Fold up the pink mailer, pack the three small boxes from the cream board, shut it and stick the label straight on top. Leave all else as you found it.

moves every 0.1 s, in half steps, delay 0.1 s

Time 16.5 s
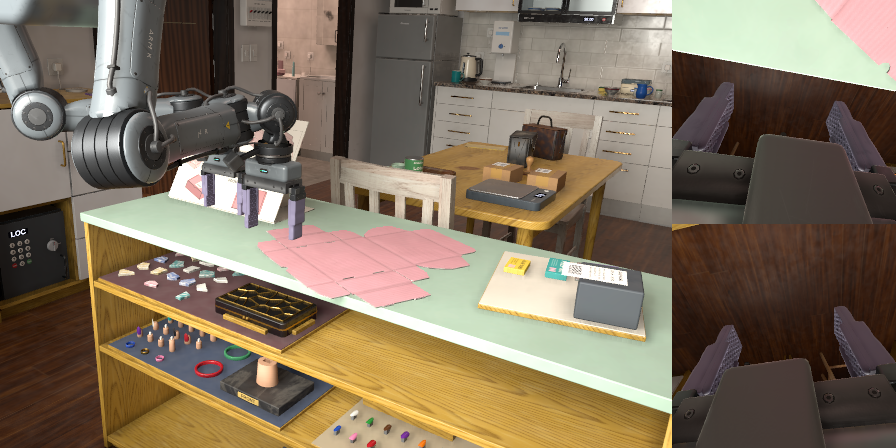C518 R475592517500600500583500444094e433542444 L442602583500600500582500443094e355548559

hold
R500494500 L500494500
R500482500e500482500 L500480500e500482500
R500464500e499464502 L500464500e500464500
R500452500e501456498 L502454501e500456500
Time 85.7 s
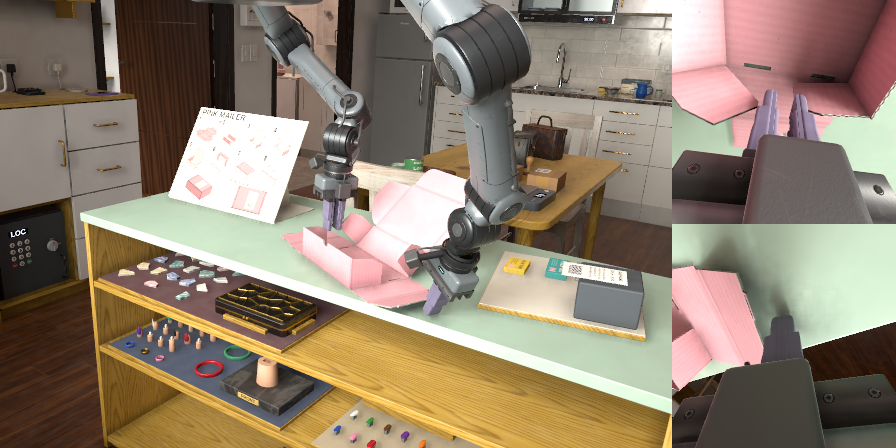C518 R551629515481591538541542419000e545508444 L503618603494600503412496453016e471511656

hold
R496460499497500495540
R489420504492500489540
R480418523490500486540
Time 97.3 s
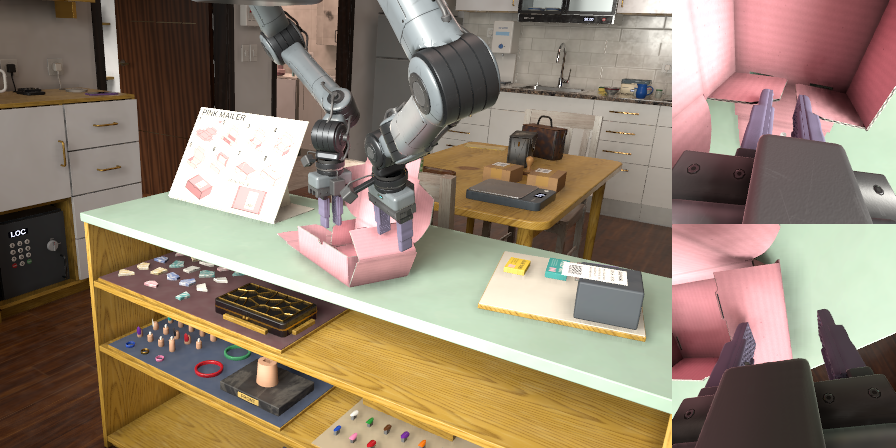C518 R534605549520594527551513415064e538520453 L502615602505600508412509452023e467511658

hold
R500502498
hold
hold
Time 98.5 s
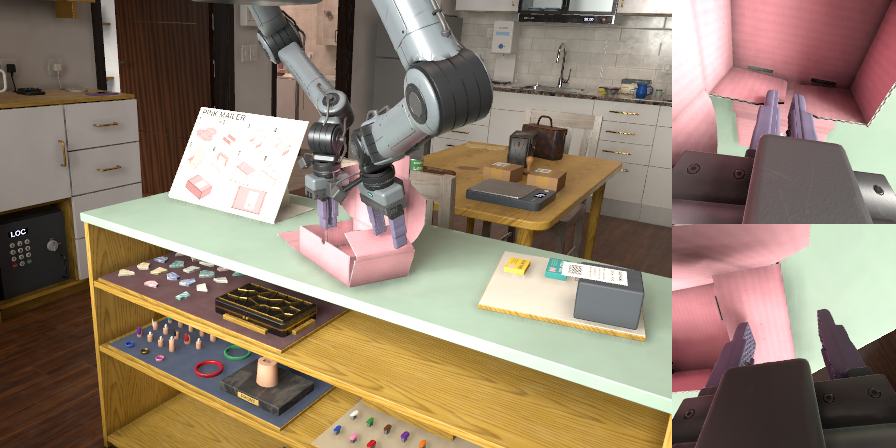C518 R533605551525594522551507414064e538521456 L501617604506599509412510453013e465510659

R497500520500498500500 L491520503
R497498518
R498500510 L492520499500498502500
hold
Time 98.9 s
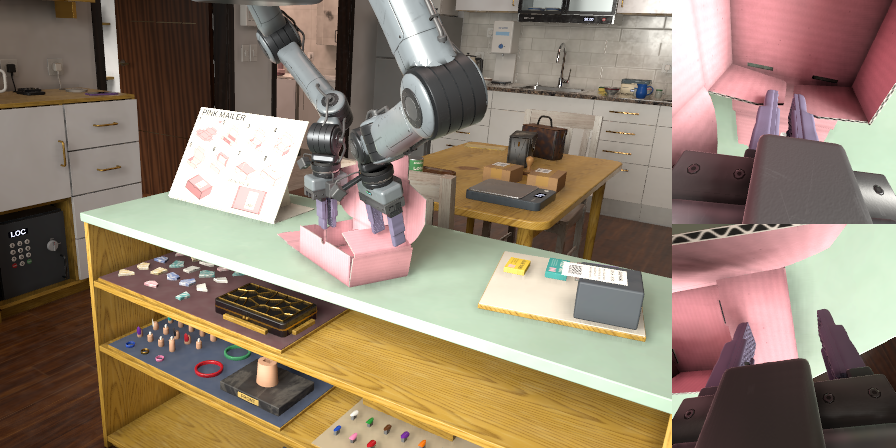C518 R533605554524594522551507415063e537523458 L500617605506599509412510453014e465510659

hold
hold
L494516499500500502508
L494514497
L494512497
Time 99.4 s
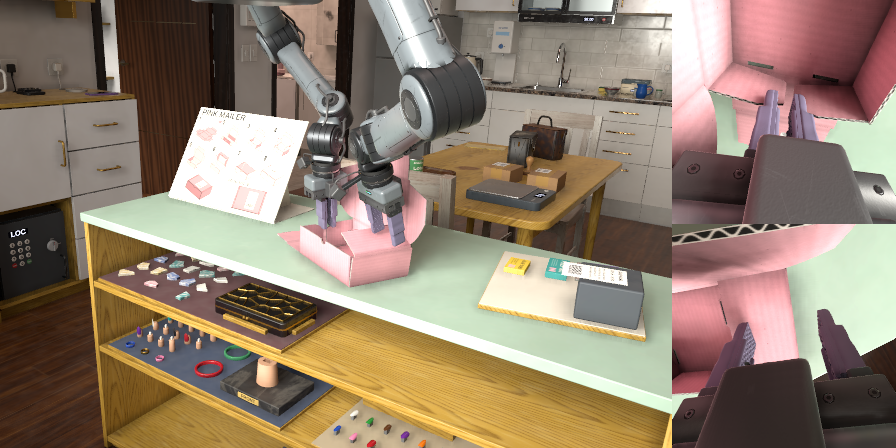C518 R533605555524594522551507415064e537523459 L500617605506599510413510452015e465510659

L494510497
L494512497498500502500
hold
hold
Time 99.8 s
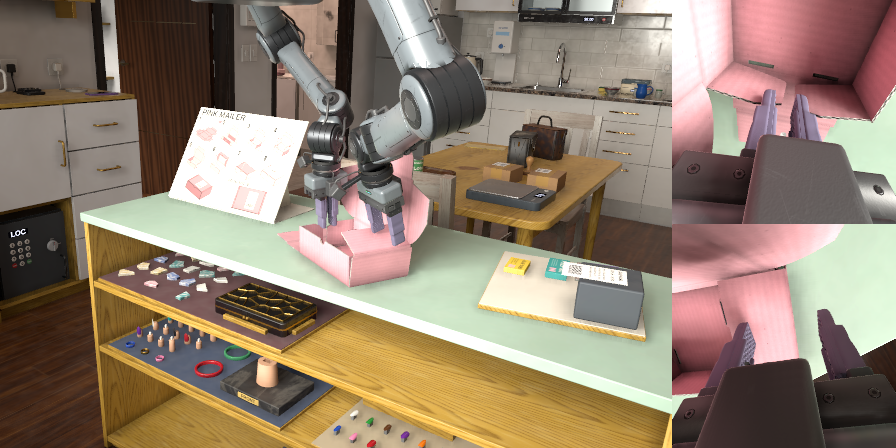C518 R533605555524594522551507415064e537523458 L500616605506599509413509452018e465510659

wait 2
R495508503500502488500
R491516509500504476500e551498563
R491524509502504474500e547504586
R487534508508502473500e539506601
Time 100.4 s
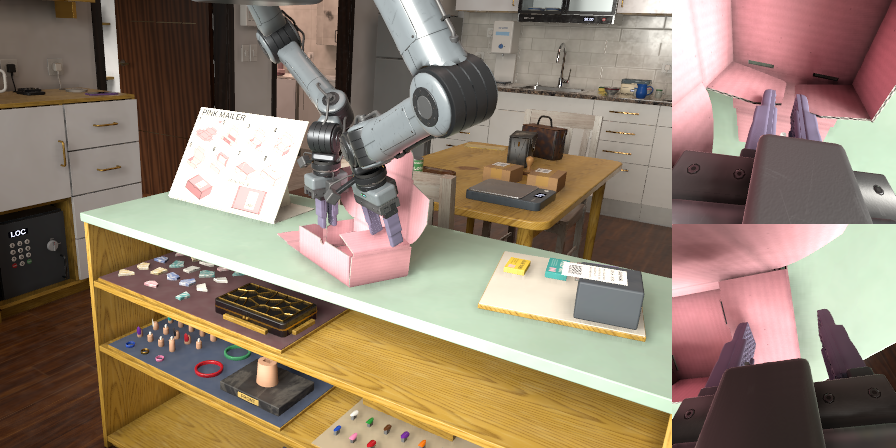C518 R532607557535591523550502414064e545523470 L500616605506599509413509452018e465510659

R491538507510500473492e522508603
R493532503509500479500
R495526503509500483500
R496524501506500485500
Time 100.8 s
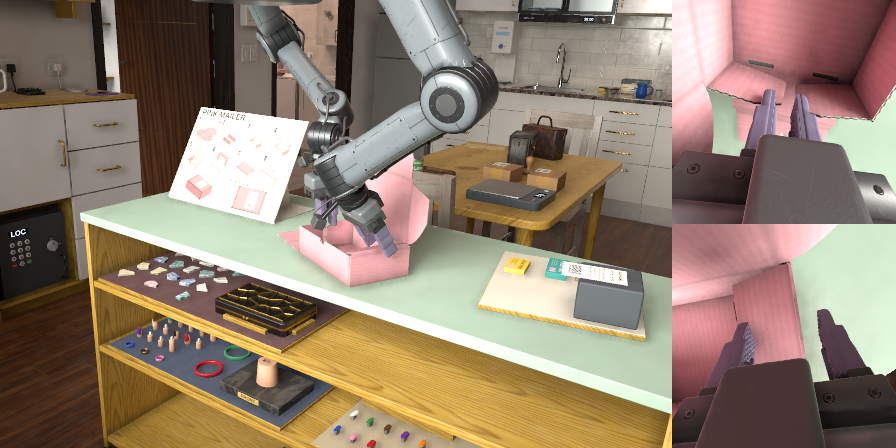C518 R530614558550581529550500413064e546525487 L500616605506599509412509453018e465510659

R496518501506500489500e476516527
R498510500503500494500
R498504498
hold
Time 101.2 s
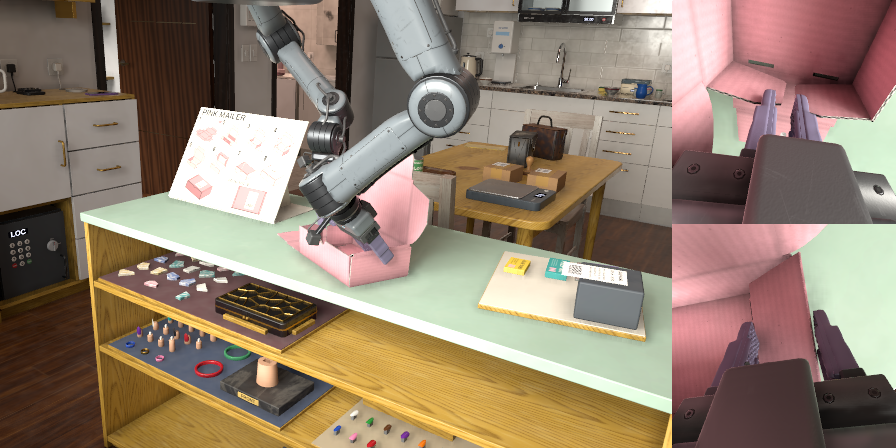C518 R529617559556577532550500413056e543527491 L500616605506599509413509452018e465510659

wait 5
R503500496
hold
hold
R501500496
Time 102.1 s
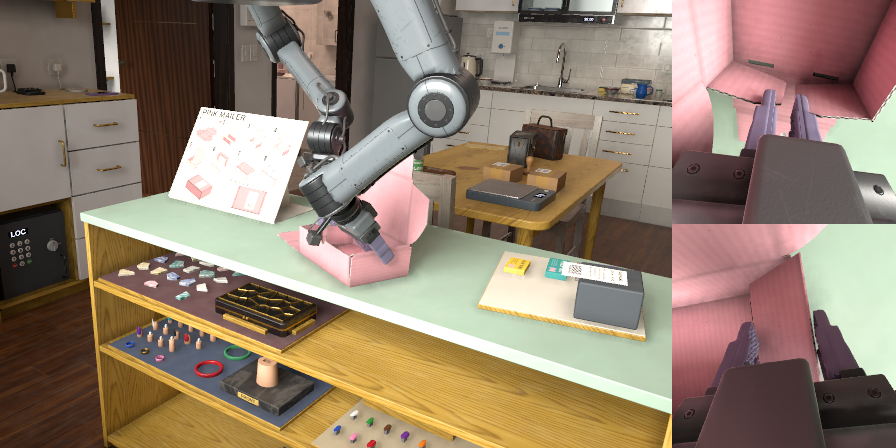C518 R530617559555577532550500413056e543527491 L500616606506599509413509452018e465510659

hold
R501502496500500500488
R501512496
R501524494498500500476
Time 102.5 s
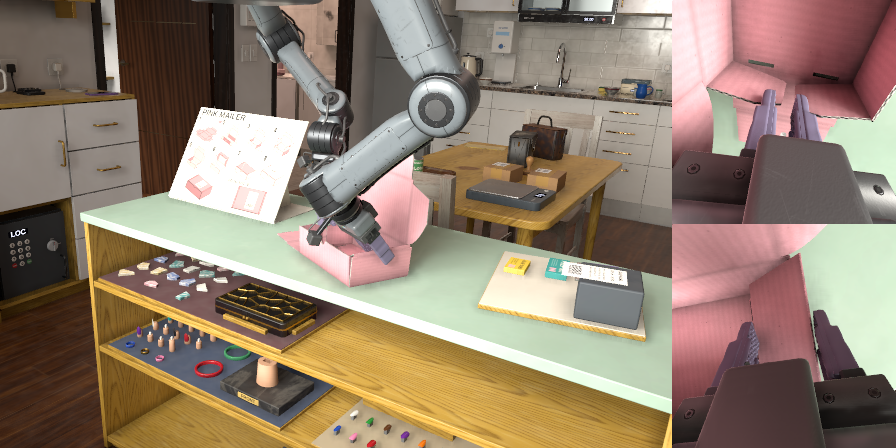C518 R530618559555577533550501413056e543527490 L500616606505599509413509452018e465510659

R502526490
R502520488500500500490
R501514492500500500485
R504510488
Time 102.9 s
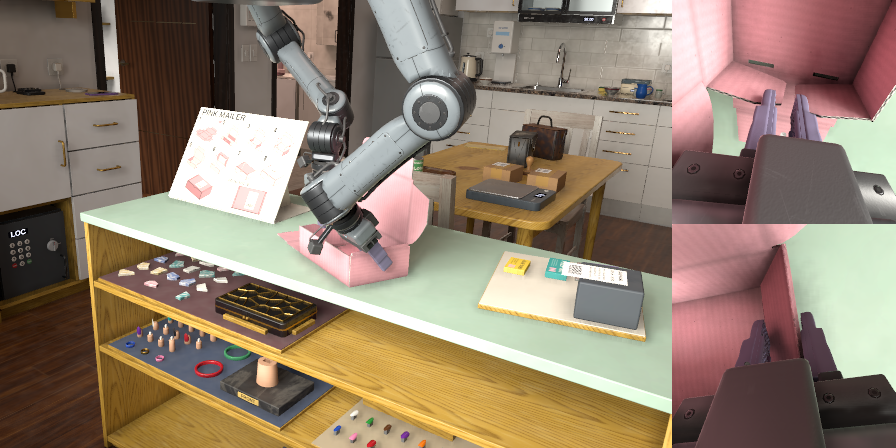C518 R531622558556576532550500413033e541528489 L500616606506599509413509452018e465510659

R506510485494500497500
R507508483487500494500
R504506488489500494500
hold
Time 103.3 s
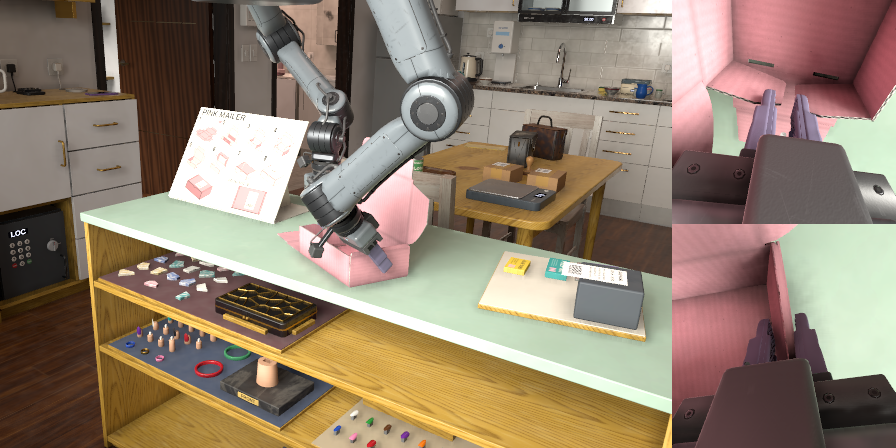C518 R531623556558576529550495414022e541529489 L500616606505599509413509452019e465510659

hold
hold
hold
hold
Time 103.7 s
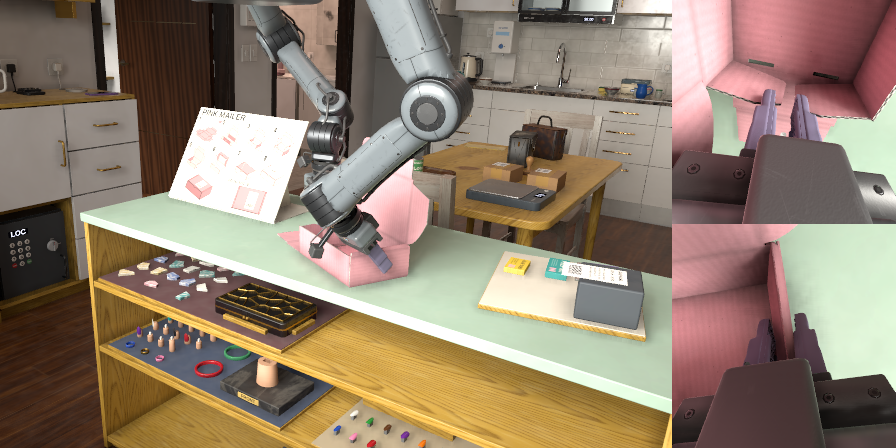C518 R531623556558576529550495414022e541529489 L500616606505599509413509452019e465510659

hold
hold
hold
hold
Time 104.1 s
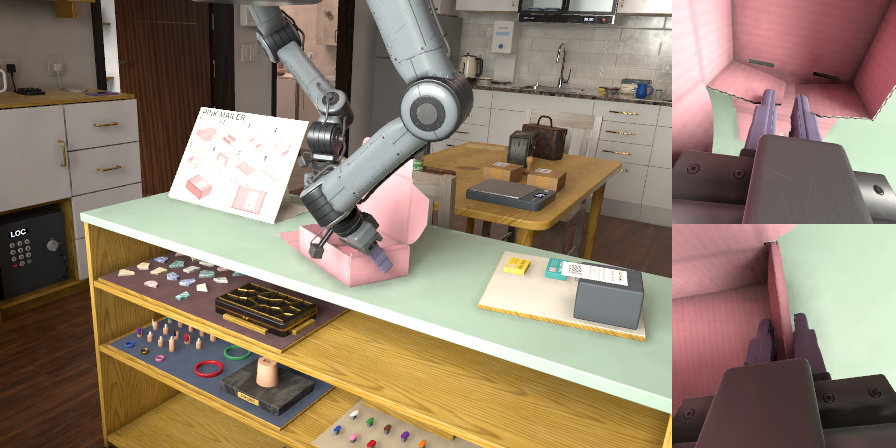C518 R531623556558576529550495414021e541529489 L500616606505599509413509452019e465510659

hold
hold
hold
hold
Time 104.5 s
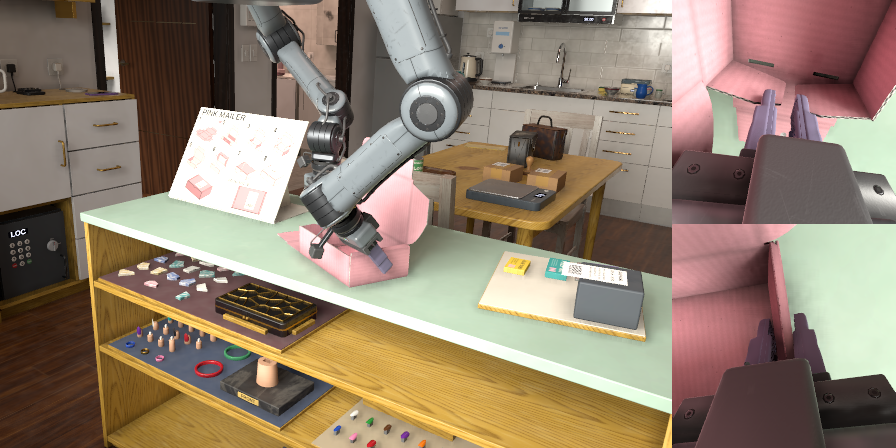C518 R532623556558576529550495414021e541529489 L500616606505599509413509452019e465510659

R501502492
R501502492496502499490
R501502492496502499490
R501502494498500500490
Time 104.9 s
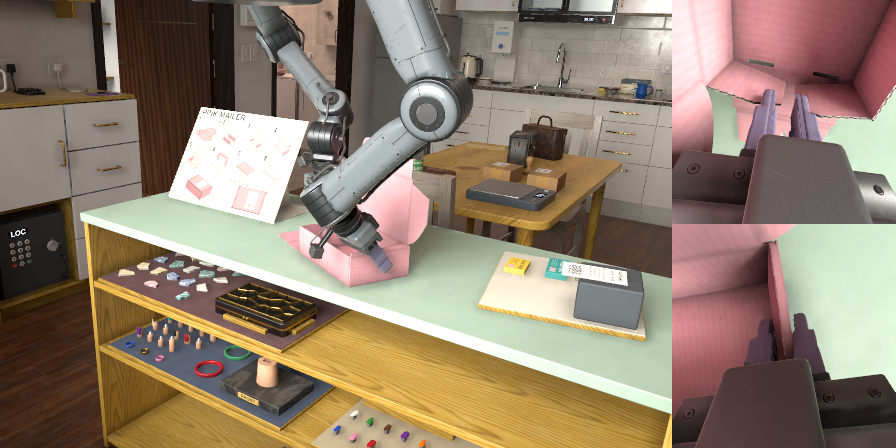C518 R532623556558577528550494414021e541529489 L500616606505599509413509452019e465510659

hold
hold
R501502494496500497491
R501502494496502497491
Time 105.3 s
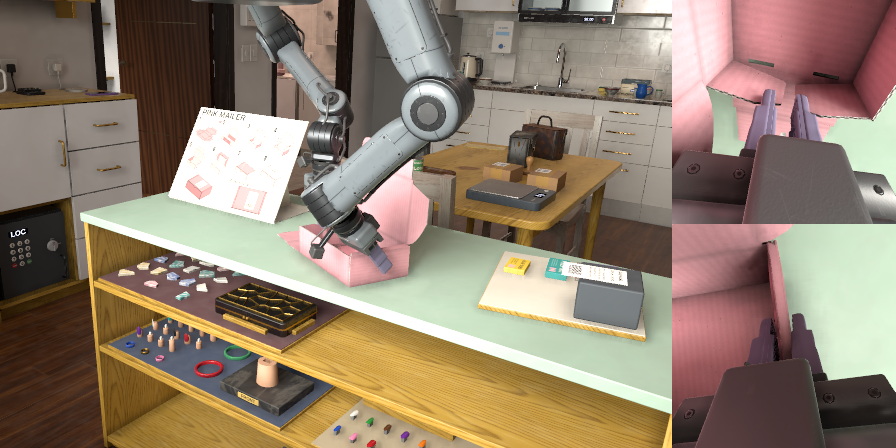C518 R532623556557577529551495414017e541528489 L500616606505599509413509452019e465510659

R501502496496502497492
hold
hold
hold
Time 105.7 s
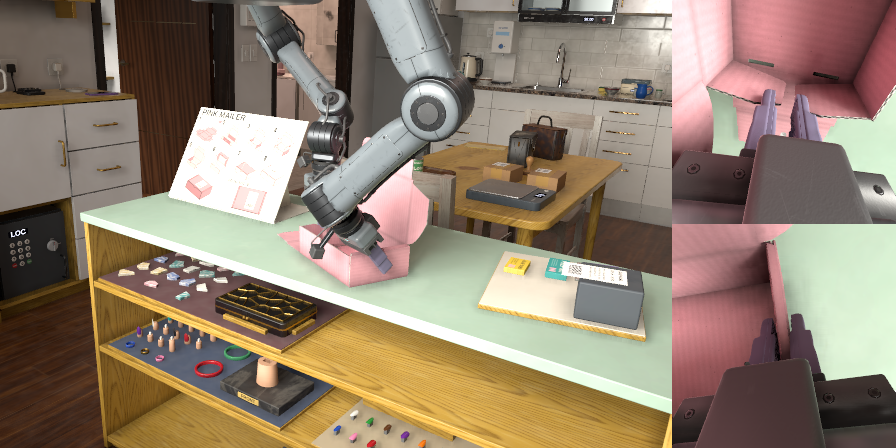C518 R532623555557577529551495414015e541528489 L500616606505599509413509452019e465510659

hold
hold
hold
hold
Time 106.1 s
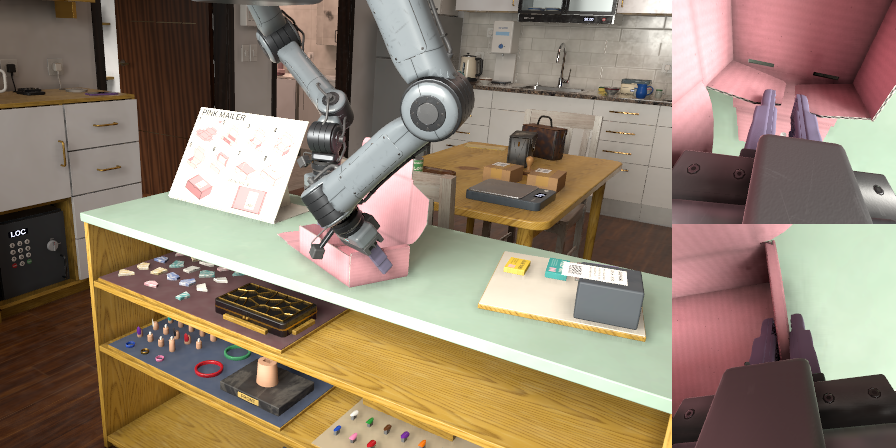C518 R532623555557577529550494414015e541529489 L500616606505599509413509452019e465510659

R498508498
R498514498
R498520498
R498524498
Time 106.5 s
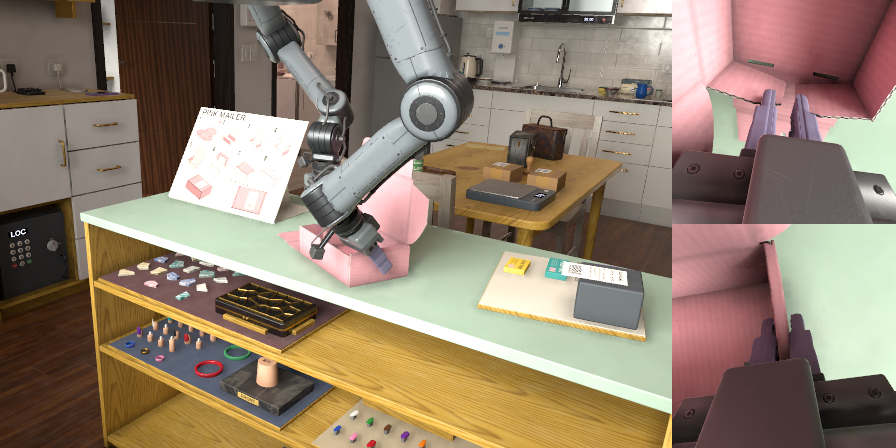C518 R532624555558577528550495413015e540529489 L500616606505599509413509452018e465510659

R498524498
R498524498
R498524500
R500526500
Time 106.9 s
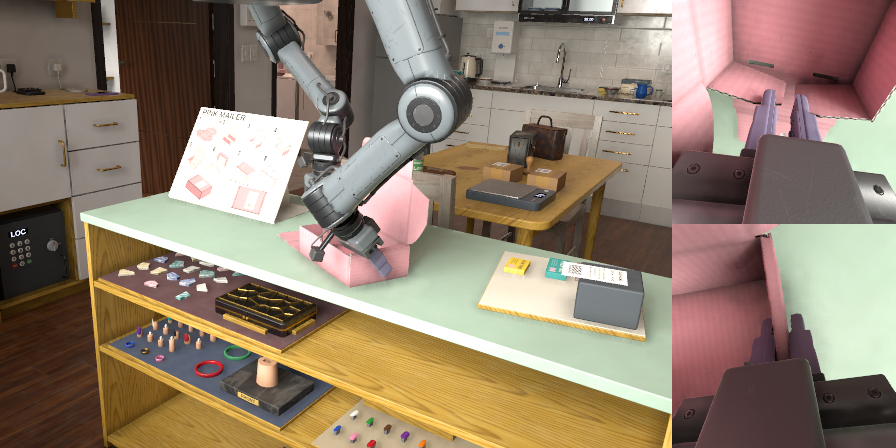C518 R532625555556578527550494413015e539529488 L500616605505599509413509452018e465510659

hold
hold
R500522500
hold
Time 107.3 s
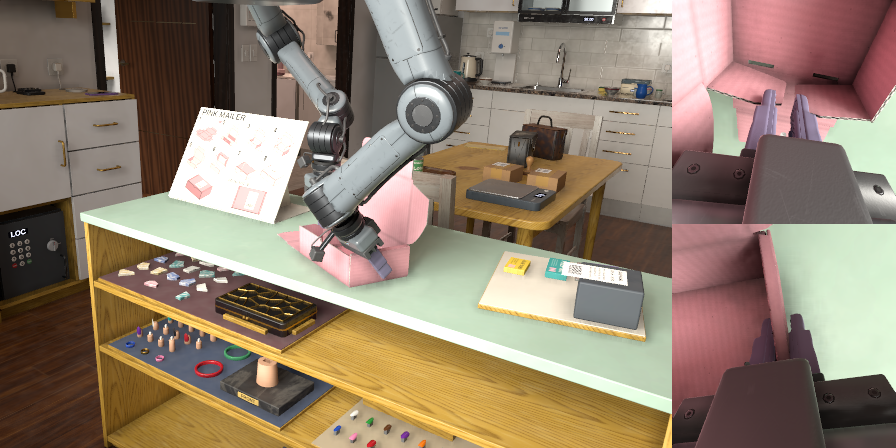C518 R532626555556579527549494413014e539529487 L500616605505599509413509452018e465510659

hold
hold
hold
hold
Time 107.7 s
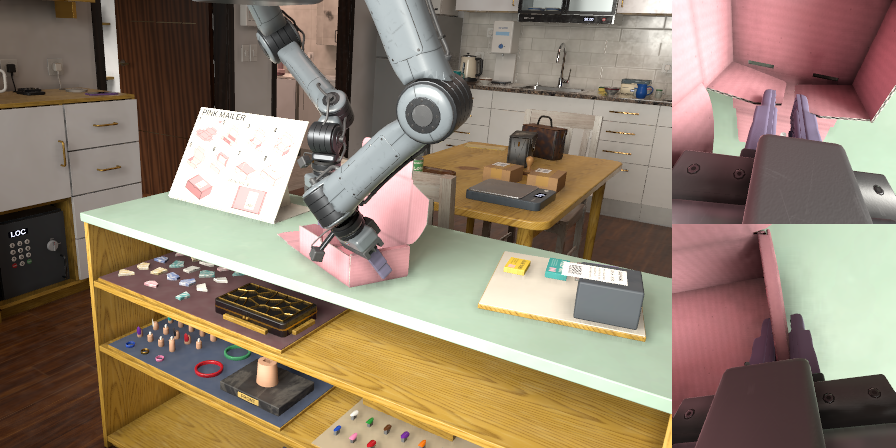C518 R532626555556579527549494413014e539529487 L500616605505599509413509452018e465510659

hold
hold
hold
hold
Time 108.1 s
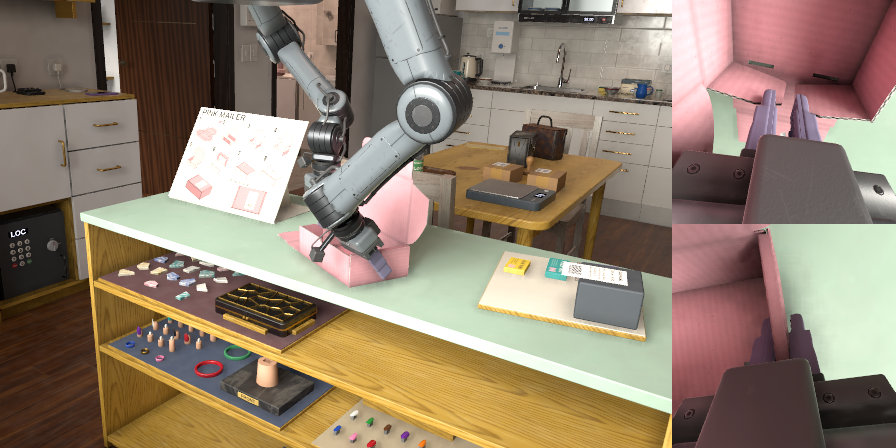C518 R532626555556579527550495413014e539529487 L500616605506599509413509452018e465510659

hold
hold
R500512500
R500506500
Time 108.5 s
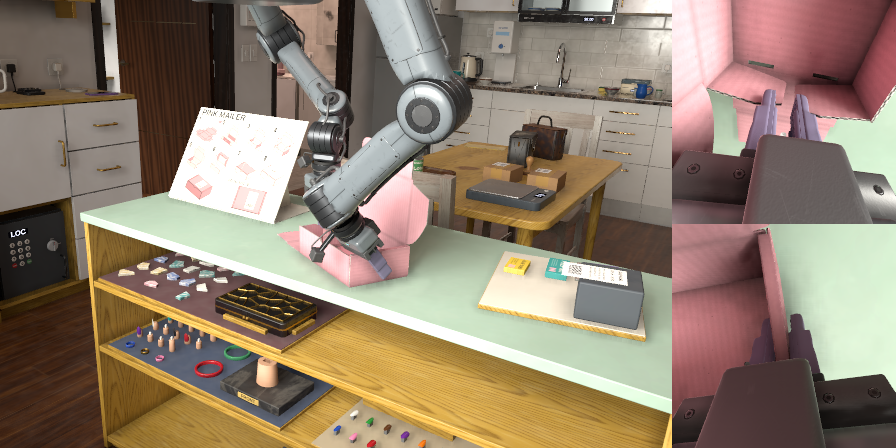C518 R532626555556578527550495413014e539529487 L500616605506599509413509452018e465510659

R500500500e501502522
R500494500
R500494500
hold
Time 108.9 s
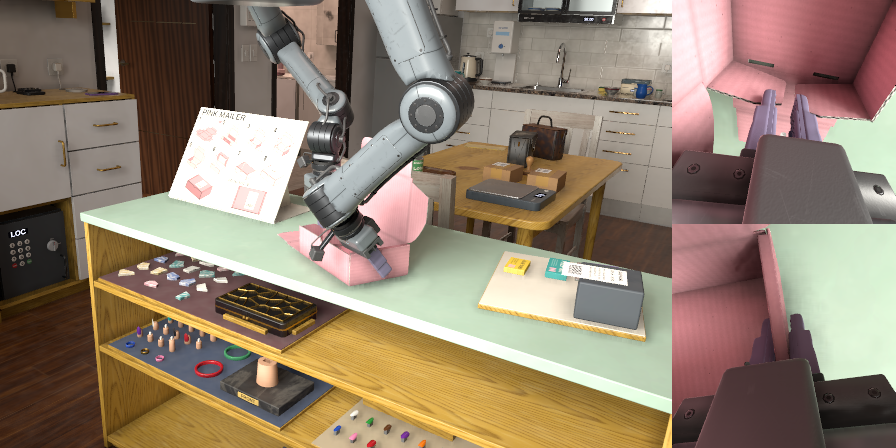C518 R532625555556578527549494413014e540529488 L500616606505599509412509453018e465510660

hold
R500502498497498491500
R502502498495498491500
R502502498493498491500
R502502498494498489500
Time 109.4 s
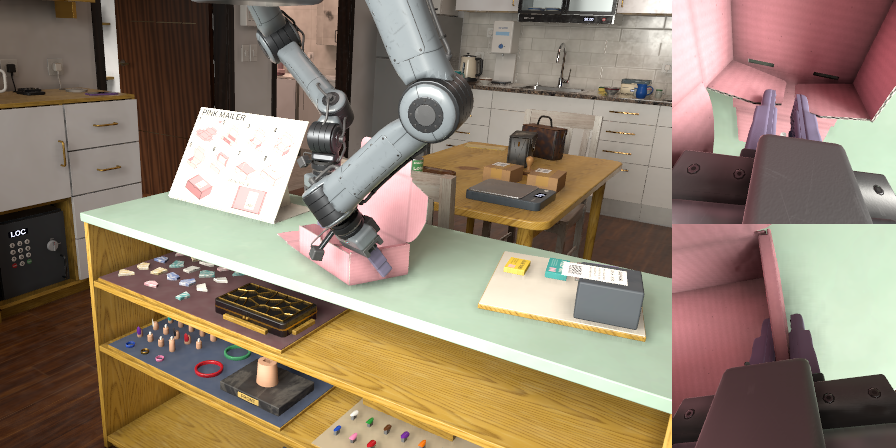C518 R532625555557578526550492414015e540529489 L500616606505599510413509452018e465510660

hold
R500502498497500491500
hold
hold
R502506498
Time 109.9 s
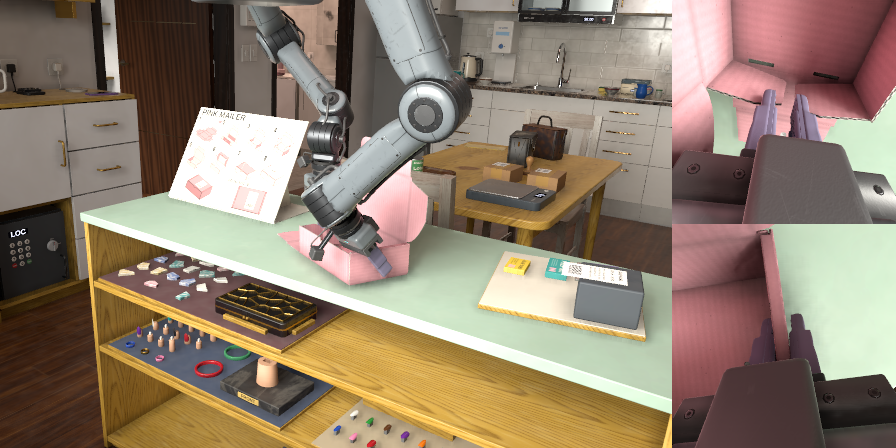C518 R532625555558578524550490414015e540529490 L500616606505599510412509453018e465510660

R502510498
R502512500
R500510500
R500510500
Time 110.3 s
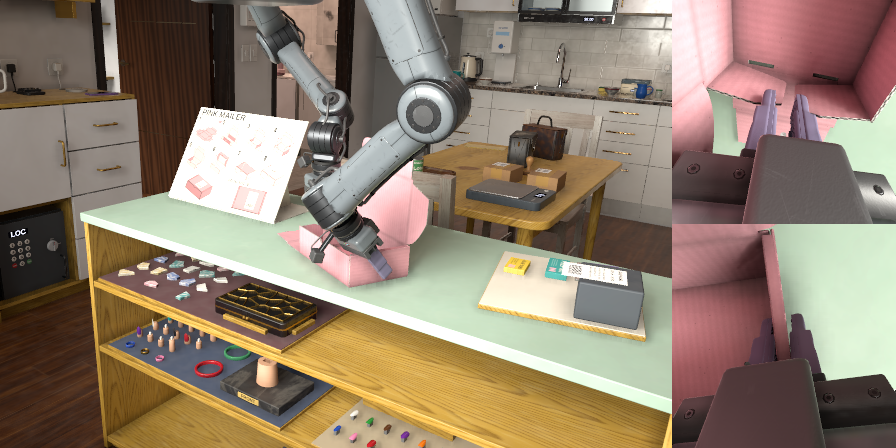C518 R532626555558578525551490414016e539529489 L500616605506599509413509452018e465510659

R500514500
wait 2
R500510500497502491514
R500506500499502494500
R500500500501502494500
R500496502501502494500
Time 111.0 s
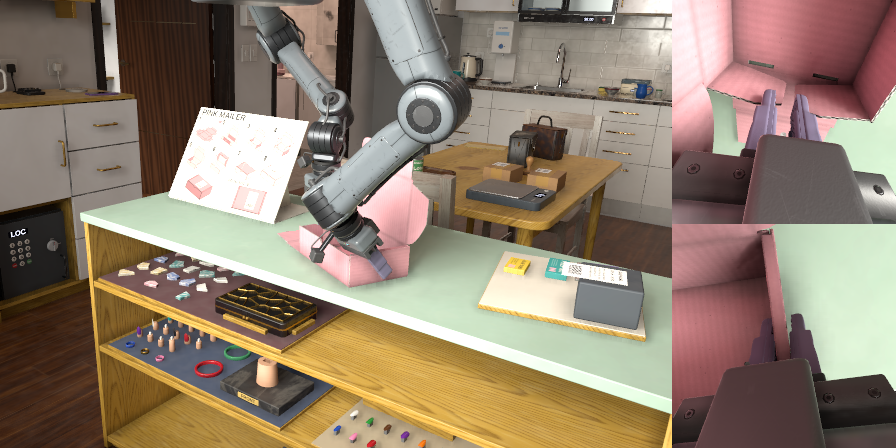C518 R532626555557578526550491414015e540529489 L500616605506599509413509452018e465510659

R500492500501502494500
R500492500503500494500
hold
hold
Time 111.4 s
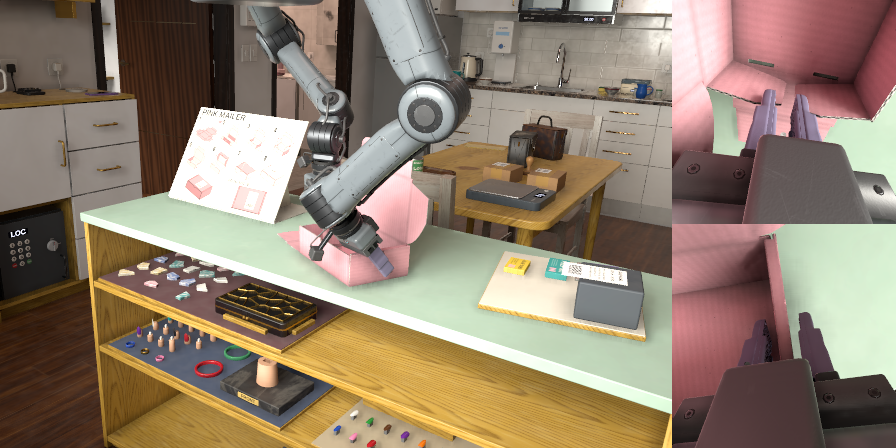C518 R532624555559576527550492414030e540529490 L500616605506599509413509452018e465510660

R500500498
hold
R500500498500500500470
R498502498
R499504496
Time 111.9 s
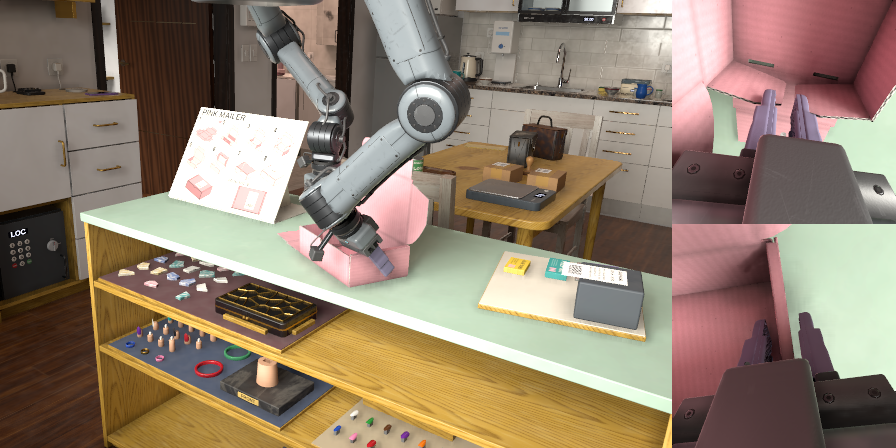C518 R532624555559576527550492414030e540529490 L500616605506599509413509452018e465510659

R499506496502502502500
R500506498 L493508495498500502482
L483484489
L474460484498496502500
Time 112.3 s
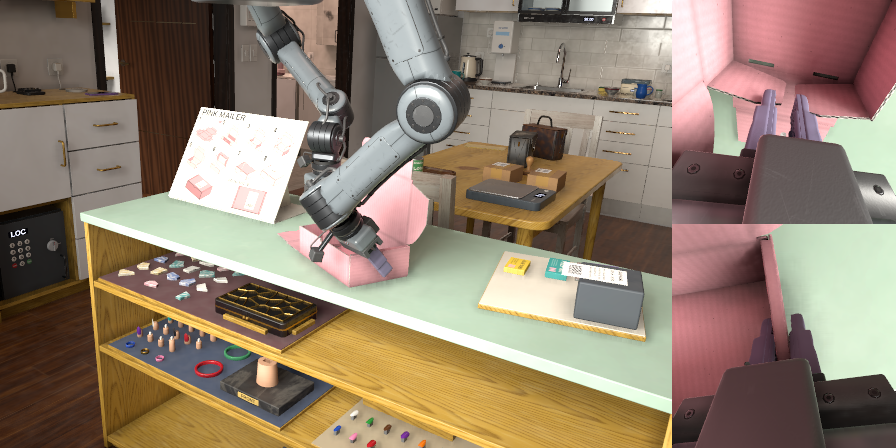C518 R532625555558577527550493413015e539529489 L499615605505599509412509453022e464510660

L468462487496484501500
L469474491492474501500
R505502495498500498500 L466484495490468500500e465490517
R512502490 L468486499490466500500e462486520
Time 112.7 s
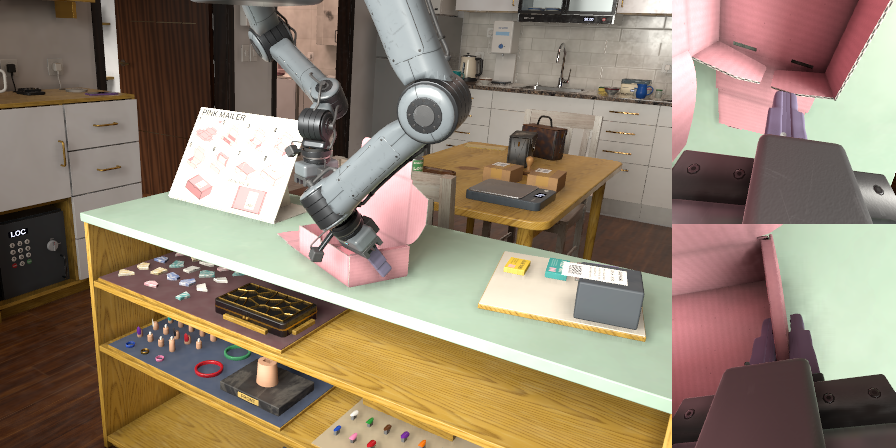C518 R532625555557577529550495413014e540529488 L492608602504600504422506438000e458508663

R516504486 L470490509490468500500
R517504484 L476494523488468500500
R514502486 L483496534488468500500
R516502488 L488500535490468500500
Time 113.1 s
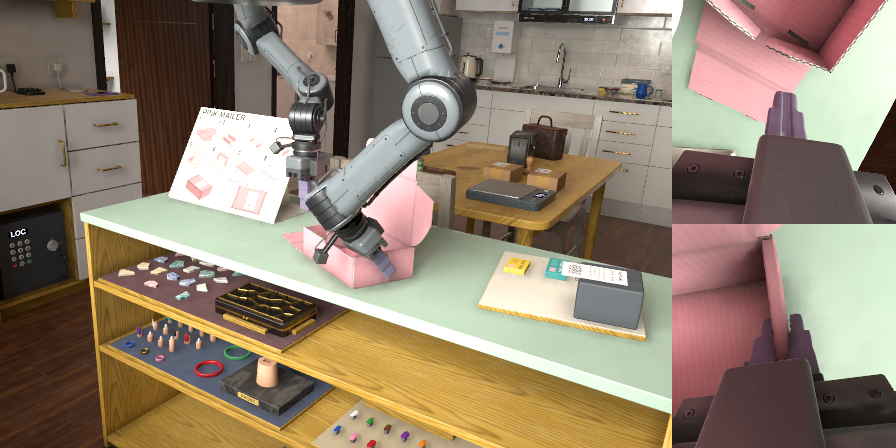C518 R534625552557577529550495413014e541528486 L486606607503600497440499420000e447503668

R516504486 L492502535490466500500
R514504486 L494504536490468500500
R509508491 L494506538490468500500
R505512495e498502510 L496508536488468500500
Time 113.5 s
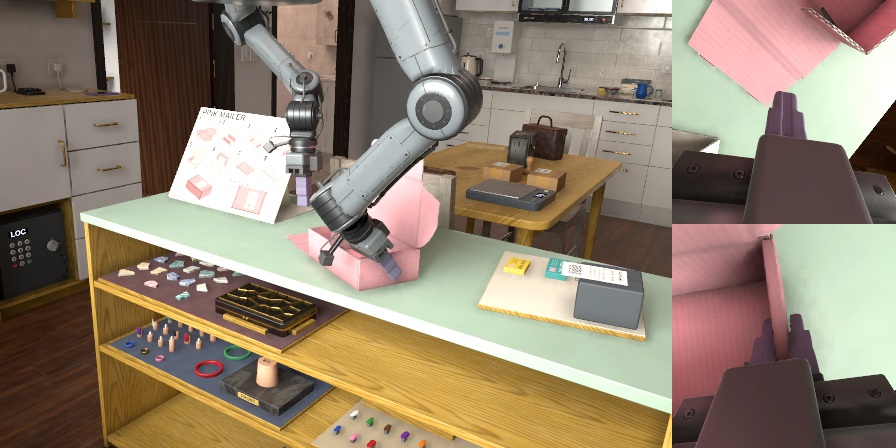C518 R537625551557577529550495413014e543527484 L485607615504599490462492408000e439498672

R505516495 L500510536488468500500
R505518495 L500512536490468500500
R505520495 L499516534490466500500
L501516535490466500500
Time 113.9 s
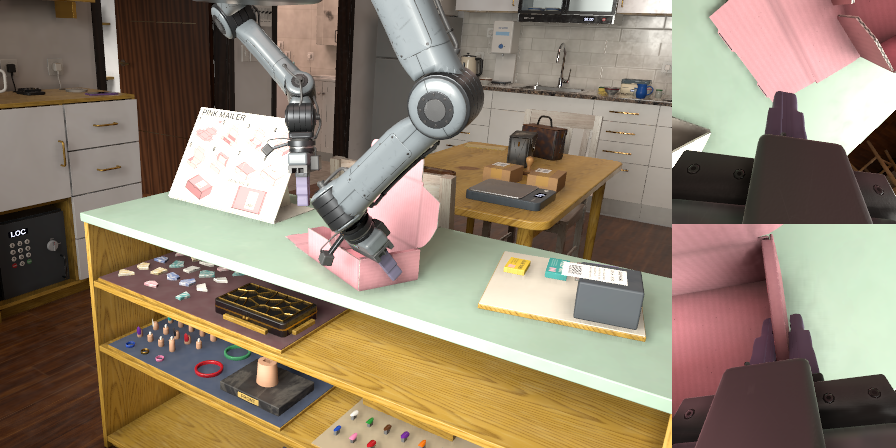C518 R537625551557577529550496413014e543527484 L485610623508598483486484402000e433495673

L501516533490468500500
L503518533490468500500
L503518533490468500500
L503518531492468501500e496498501
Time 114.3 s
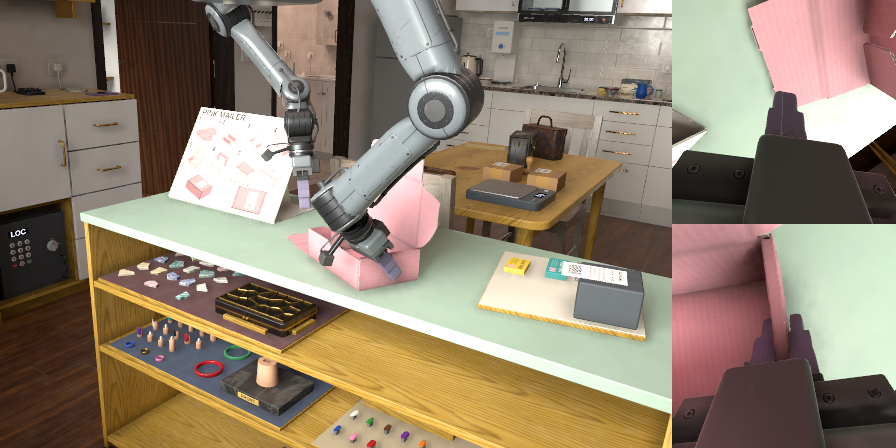C518 R537625551557577529550496413014e543527484 L486614630512597478511476403000e430494673

L501526520503470507500
L500534510512472512500
L500538502518474515500
L499538504520474515500
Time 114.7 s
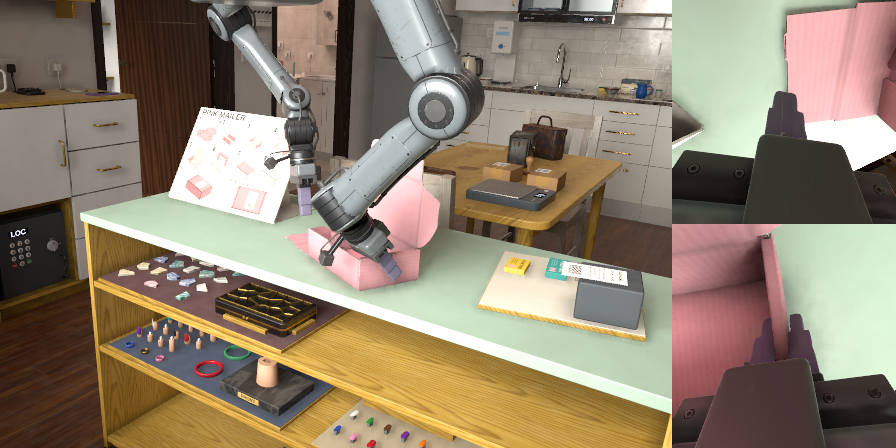C518 R537625551557577529550496413014e543527484 L486621633509599487533485407000e433499671

L499540504520472515500
L497536504518474515500
L500520502511486508500
L500506502506496503500
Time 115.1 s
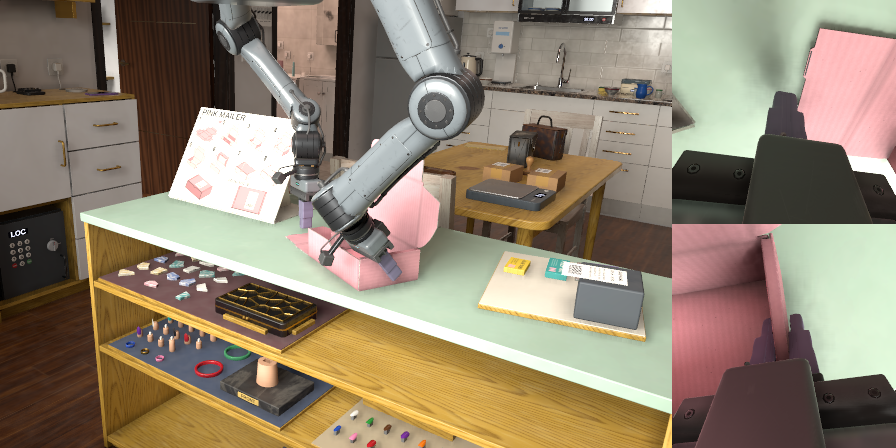C518 R537625551557577529550496413014e543527484 L486628634501600499549499413000e439507666

hold
hold
L504508499
L509518495
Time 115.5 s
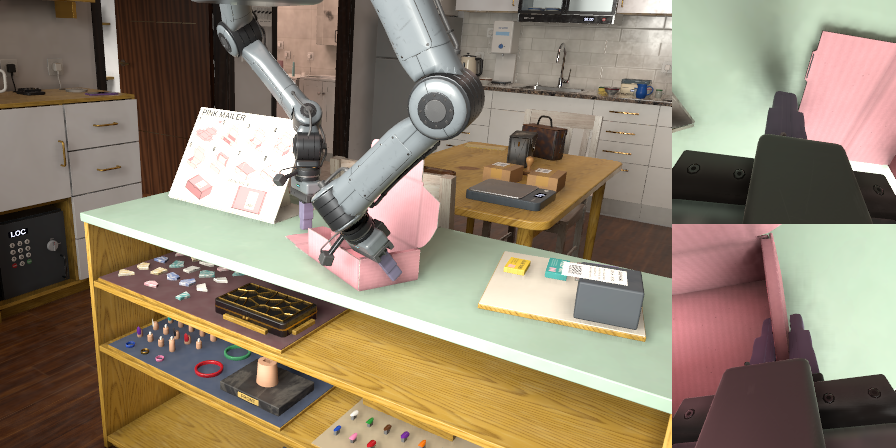C518 R537625551557577529550496413014e543527484 L487629634500600500550500413000e439507666

L509514491
L506504489
L506502485
L507500483
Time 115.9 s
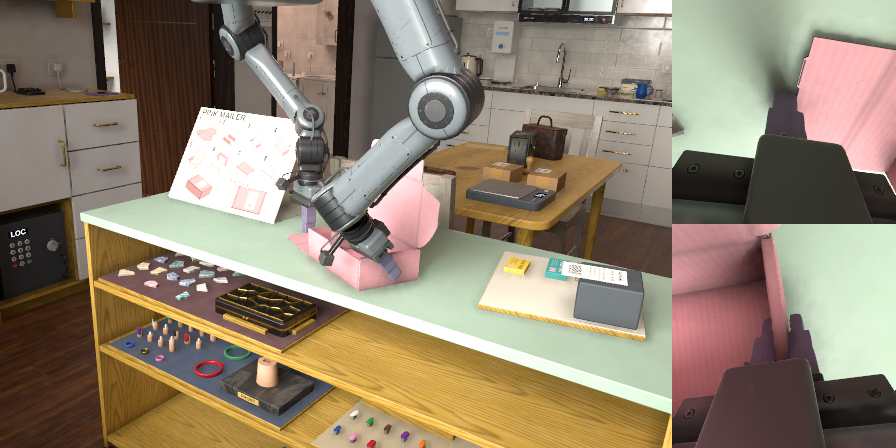C518 R537625551557577529550496413014e543527484 L488630632500600501550501413000e441509664

L506490485
L507480483494502497500
L509472479483502491500
L512468476470502485500e472466524
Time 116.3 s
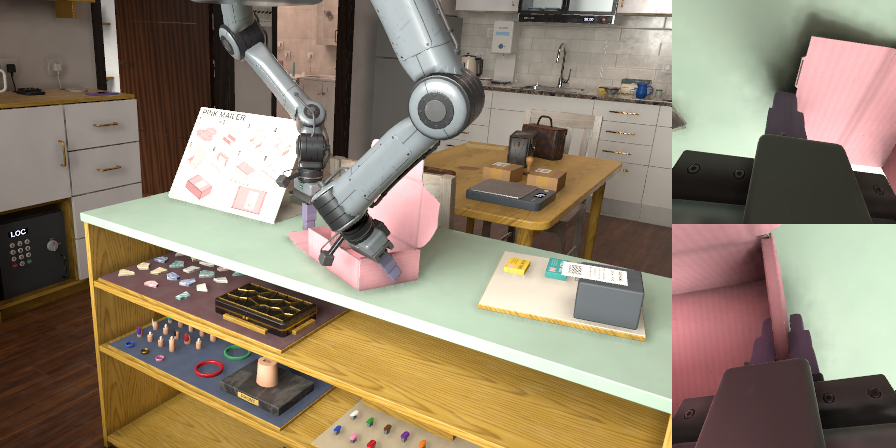C518 R537625551557577529550496413014e543527484 L488627632501600498549497413000e439507666

L515464470465500480500e468464523
L518464464465500480500e469470519
L521470459465500480500
L518476462467500479500
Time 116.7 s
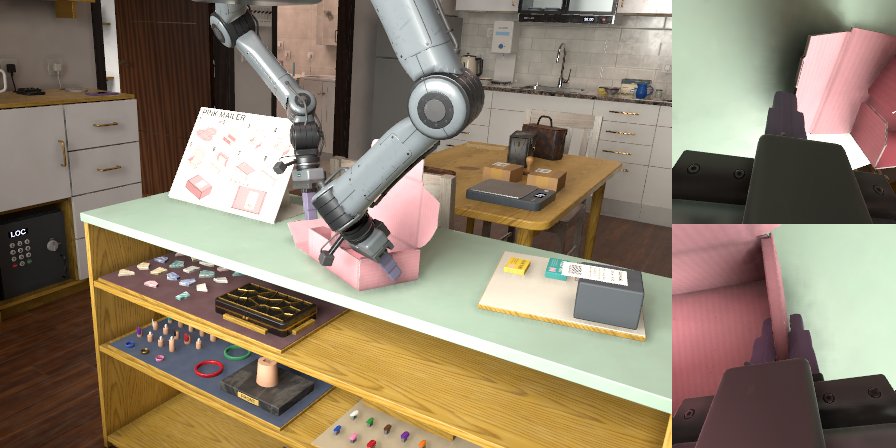C518 R537625551557577529550496413014e543527484 L491619627514595474547470417000e433500670

L498492502484494473500
L472510548504488472500
L468542550510490477500
L484566526509492481500
